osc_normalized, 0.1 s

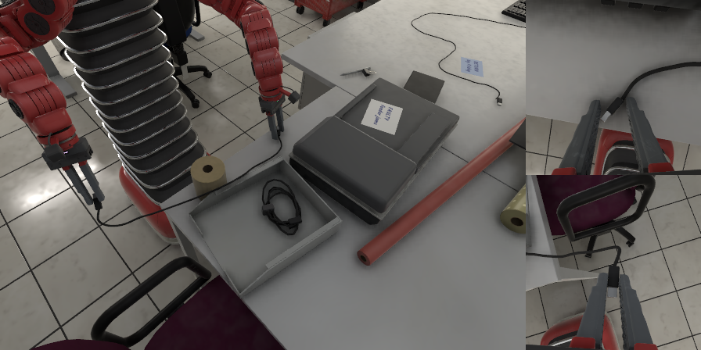R 440 -355 120, 39 -10 -91, -37 -93 -6, 14. L 509 193 14, 21 6 -98, 26 -96 0, 32. Camera 981 -352 730, -42 43 -80, 69 72 2

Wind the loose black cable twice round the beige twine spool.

[0.000, 0.000, 0.000, 0.000, 0.000, 0.000, 1.00, -0.010, -0.002, 0.046, 0.000, -0.001, -0.008, 0.20]
